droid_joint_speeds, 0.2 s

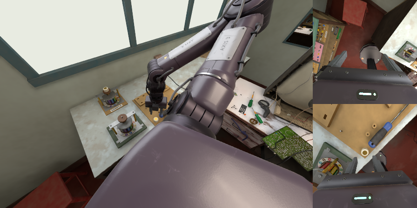R joints 20 122 -45 141 -53 4 13, 247 -388 97, 1 1 -100, -93 -36 -1, 46. L joints 147 25 -133 94 -75 48 146, 493 179 336, 0 0 -100, 0 -100 0, 110. Torso joints 725. Base. Head -63 50. Camera 87 -70 611, 28 -57 -77, -89 -45 0

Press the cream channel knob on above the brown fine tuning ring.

[-0.23, -0.31, -0.16, -0.16, 0.14, -0.37, -0.11, 0.58, 0.01, 0.01, 0.00, 0.02, 0.00, 0.00, 0.01, 0.00, 0.000, 0.000, 0.000, 0.00, 0.00, 0.00]
